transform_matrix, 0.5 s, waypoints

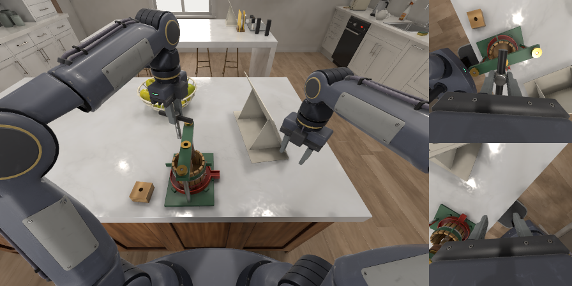R 381 -239 278, 0 0 -100, -72 -70 0, 53. L 461 116 359, -1 0 -100, 92 -39 -1, 25. Base. Head 0 47. Camera 52 -1 682, 68 0 -73, 0 -100 0
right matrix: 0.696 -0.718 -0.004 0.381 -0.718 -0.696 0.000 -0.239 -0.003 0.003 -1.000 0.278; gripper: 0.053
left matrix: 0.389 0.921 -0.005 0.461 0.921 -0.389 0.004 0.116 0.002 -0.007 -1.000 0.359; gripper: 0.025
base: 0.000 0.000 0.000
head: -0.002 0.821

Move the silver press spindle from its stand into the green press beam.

left matrix: 0.159 0.987 -0.001 0.467 0.987 -0.159 0.006 0.099 0.005 -0.002 -1.000 0.355; gripper: 0.000
head: -0.001 0.821
